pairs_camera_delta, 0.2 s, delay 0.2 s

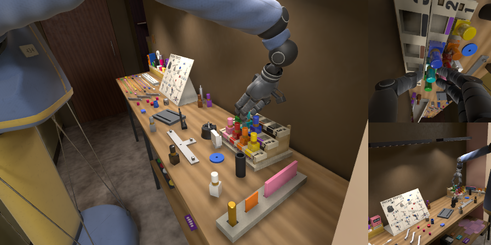R 248 -36 805, -13 62 78, -88 29 -38, 31, tips 0 -27 177, 15 26 178, -15 26 178. Base. Camera 1323, -13 -89 -45

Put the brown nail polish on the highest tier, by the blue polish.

position x=-16 y=-50 z=+6 rotation rx=-1.4 ry=+0.1 rz=-0.7 grip=+1 thumb thumb_x=+0 thumb_y=+0 thumb_z=+0 index index_x=+0 index_y=+0 index_z=+0 middle middle_x=+0 middle_y=+1 middle_z=+0 | base forward=+0 left=+0 turn_left=+0.0
